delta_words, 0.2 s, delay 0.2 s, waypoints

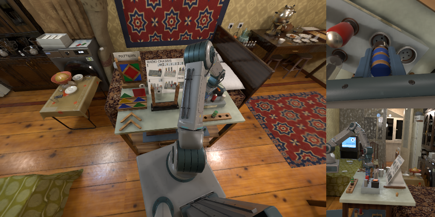R 349 648 594, 1 100 0, -78 1 -63, 26. Base. Camera 766, 0 81 59, 100 0 0

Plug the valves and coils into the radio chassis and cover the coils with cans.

R right 1 down 5 away 1 tipaway 0 close 26 B500500500
